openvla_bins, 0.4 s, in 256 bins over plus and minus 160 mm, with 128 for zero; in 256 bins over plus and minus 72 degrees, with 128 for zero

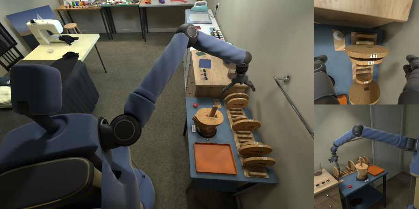R 658 -107 1187, 27 63 73, 96 -12 -26, 152, tips 0 -114 161, 15 113 163, -15 113 163. Base. Camera 1060, -5 -64 -77

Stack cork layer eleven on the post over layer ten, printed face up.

141 157 162 128 128 128 255 128 129 129 128 125 129 128 127 128 128 128 128
